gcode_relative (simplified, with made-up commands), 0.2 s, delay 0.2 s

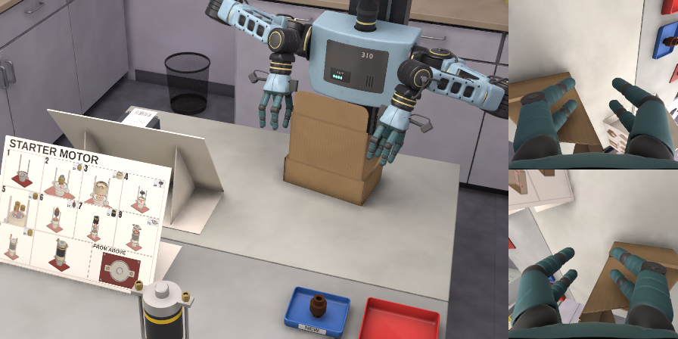R 507 -102 182, 39 9 -92, -92 7 -39, 50, tips 19 -33 131, 19 33 131, -19 34 131, -19 -33 131. L 535 206 181, 38 -15 -91, 91 -10 40, 50, tips 19 34 131, 19 -33 131, -19 -33 131, -19 33 131. Base. Camera 2009 495 1124, -76 -33 -56, -42 91 3

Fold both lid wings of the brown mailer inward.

T1 G91 G1 X4.1 Y11.9 Z-2.2 A8.5 B2.7 C3.8 S49.7
T2 G91 G1 X2.0 Y-14.0 Z-1.4 A-8.1 B4.1 C-3.8 S50.1
